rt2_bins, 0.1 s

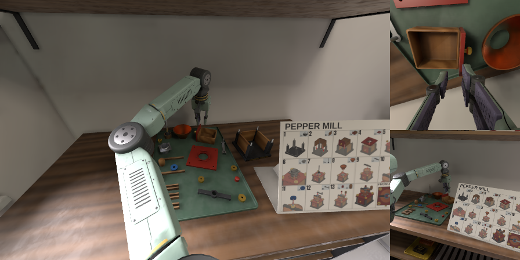R 867 3 107, 24 -5 -97, 21 98 0, 24. Base. Camera 244 5 470, 82 5 -57, 6 -100 0

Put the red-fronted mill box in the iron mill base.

0 122 132 125 128 128 126 204 128 128 128
